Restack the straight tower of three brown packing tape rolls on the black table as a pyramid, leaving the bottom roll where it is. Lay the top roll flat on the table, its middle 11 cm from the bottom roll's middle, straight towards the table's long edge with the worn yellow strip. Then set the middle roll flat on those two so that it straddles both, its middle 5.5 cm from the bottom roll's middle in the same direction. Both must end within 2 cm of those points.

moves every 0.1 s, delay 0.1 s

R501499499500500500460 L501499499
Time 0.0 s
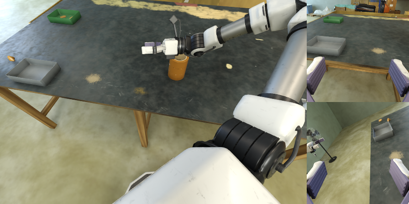C556 R490584372400507504507542591096e597532336 L358599298507507600600501493096e357538189

R503499500501499500500
R506499502502498499500
R512501507504497497500
R519504513506495494500
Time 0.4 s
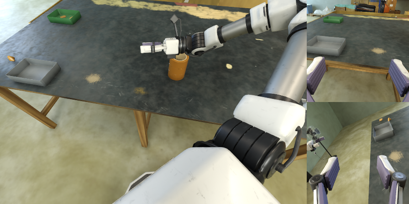C556 R492584373400508502505540592057e598532336 L358599298507507600600501493096e357538190

R527509519508495491500
R533513524509497488500
R538517529509500485500
R541520534508502483500
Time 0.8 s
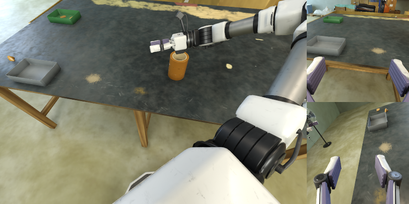C556 R503588381402521499505529595056e604538334 L358599298507507600600501493096e357538190

R544523537507505483500
R546523539507507482500
R548523539506509482500
R549521539506511483500
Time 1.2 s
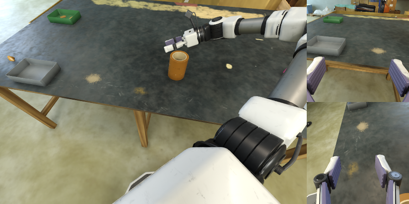C556 R520598396410543508517518597056e611545331 L358599298507507599600501493096e356538190

R549520537505513484500 L500499498
R549517536505514485500
R545514531504513487500
R538511525504511489500
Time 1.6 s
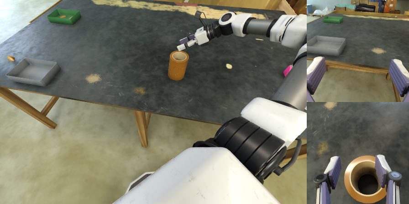C556 R540606411423559525536507593056e616552329 L358599298507507599600501493096e356538189

R527508517503508492500
R518504510502506495500
R510501504
hold
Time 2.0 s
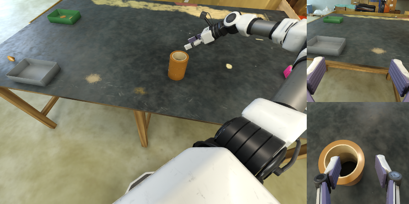C556 R551609418432565534546500589056e618557328 L358599298507507600600501493096e356538189

hold
hold
hold
R500500498
R497504499
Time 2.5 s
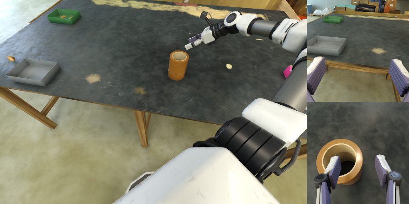C556 R551609418432565535546500589056e618556328 L358599298507507600600501493096e356538189

R494510501
R489519502
R486526504
R486528504500500499500
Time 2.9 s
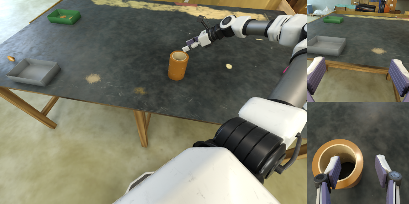C556 R548615419432565534546500589056e613552331 L358599298507507600600501493096e356538190

R489525504
R494518501
R498510500
R500503498
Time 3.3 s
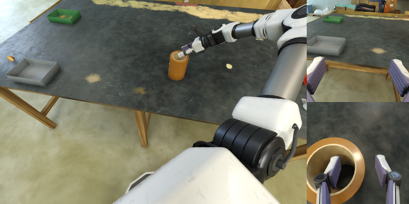C556 R544625421433566534545500589056e604548339 L358599298507507600600501493096e357538189

hold
hold
R500499498500501500460
R500499498500501500460
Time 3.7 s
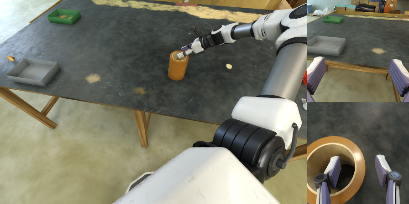C556 R544625421433566534546500589056e603548339 L358599298507507600600501493096e356538189

R501499498500500500460
R501498498500500500461
hold
R500499498500500500500
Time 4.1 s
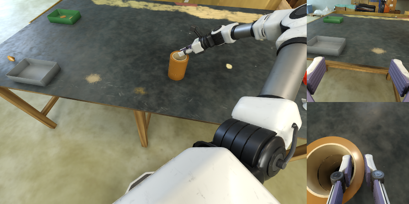C556 R544625421433566535546500589020e603548339 L358599298507507600600501493096e356538189

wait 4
R501492499
R501484501
R503477508
R505475517
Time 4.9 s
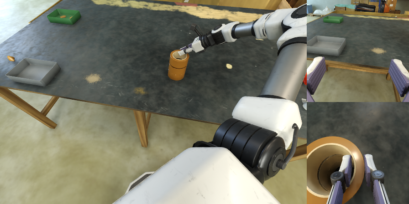C556 R544623422433566535546500589020e603547339 L358599298507507599600501493096e356538189

R509483532500501500500
R511492545500502500500
R512502551500503500500
R511508550501504500500
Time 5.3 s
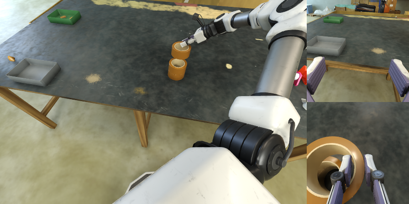C556 R548617437433566535547501588020e587546349 L358599298507507600600501493096e356538190

R508521539501504500500
R506533526501504500500
R504543511501504500500
R502545500501504500500
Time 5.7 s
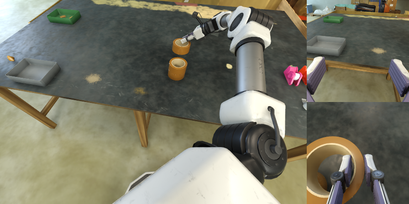C556 R551624450435566537550501587020e575560357 L358599298507507600600501493096e357538188

R501541494501504500500
R500532492500503500500
R500521493
R500512494500501500500
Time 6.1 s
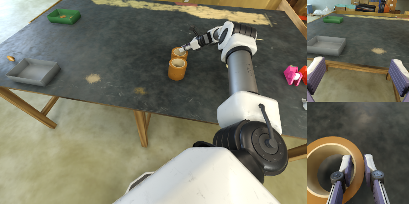C556 R551641450437566541554500584020e573569358 L358599298507507600600501493096e356538188

R500505496
hold
hold
hold
hold
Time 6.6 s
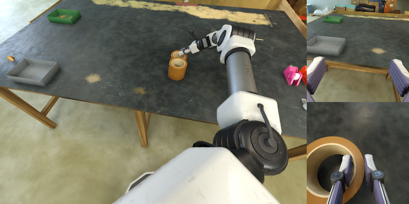C556 R551645449437566541555500584020e573570359 L358599298507507600600501493096e357538189

hold
R500497497
R500497496
hold
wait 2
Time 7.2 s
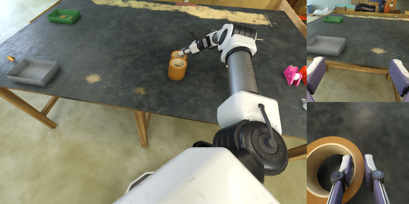C556 R551644449437566541555500584020e573569358 L358599298507507600600501493096e357538189

R499502498
R499506498
R499509497
R500509497
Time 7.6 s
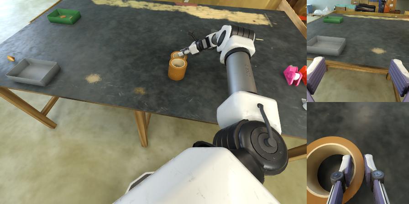C556 R551646449437566541555500584020e573571359 L358599298507507600600501493096e357538189

R500507498
R500504498
hold
hold
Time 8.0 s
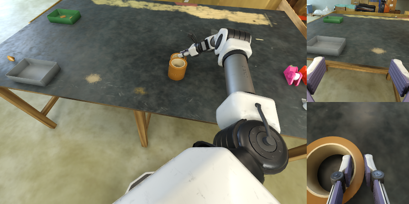C556 R551649449437566542555500584020e572574359 L358599298507507600600501493096e357538189

hold
R500499498500500500520
hold
hold
hold
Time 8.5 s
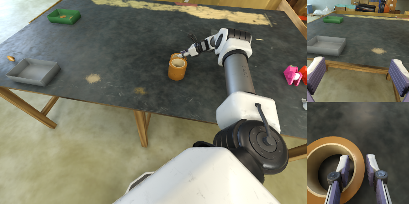C556 R550649448437566542555499584037e572573359 L358599298507507600600501493096e357538189

R501498498500500500516
R501491498
R502481497
R504464495
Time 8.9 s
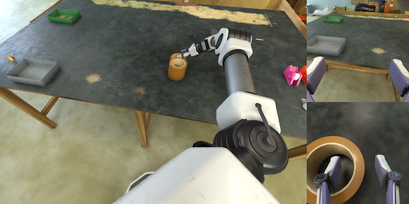C556 R551649448437566541555500584056e572573359 L358599298507507600600501493096e357538189

R506452490500499500500
R505449479499497500500
R503454466499496500500
R499469454499495500500
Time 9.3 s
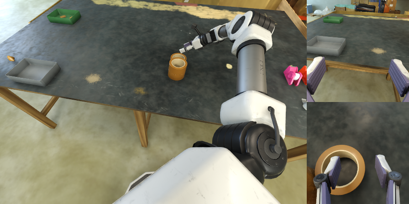C556 R552633445437566541554500584056e581557354 L358599298507507600600501493096e357538189

R495484448500495500500
R493495451499495500500
R494499460499495501500
R496501471
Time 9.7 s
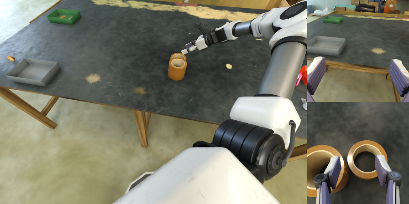C556 R550625427435566537549500587056e602549341 L358599298507507600600501493096e356538189

R498501481
R499499490500499500500
R500498495
hold
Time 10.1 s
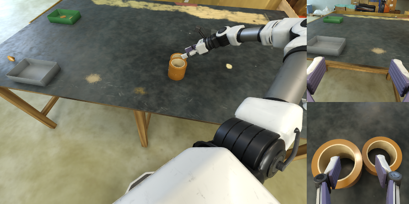C556 R549625419433566535547500589056e610553335 L358599298507507599600501493096e356538189

hold
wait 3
R502499497
hold
hold
